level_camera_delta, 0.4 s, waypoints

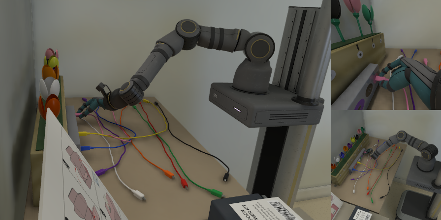R -260 379 963, -74 64 -22, -28 1 96, 0, tips 10 30 104, 22 46 104, 6 38 53. Base. Camera 413, 3 33 94, 100 -10 0

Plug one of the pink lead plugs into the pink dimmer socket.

R498500498500499500501t501505498i497494498m500500500
